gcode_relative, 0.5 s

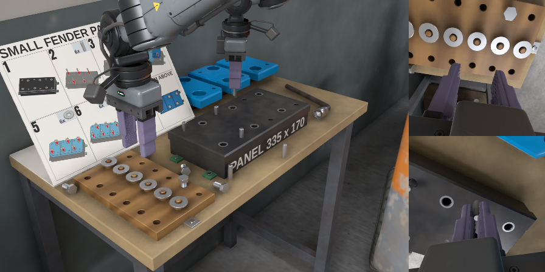R 218 -126 88, 0 1 -100, 60 -80 0, 8. L 130 260 111, 0 0 -100, -100 0 0, 41. Base. Camera -434 688 511, 60 -64 -48, -74 -68 -1

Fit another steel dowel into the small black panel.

T1 G91 G1 X-15.3 Y-18.0 Z-5.4 A-0.3 B0.1 C-6.1 S6.3
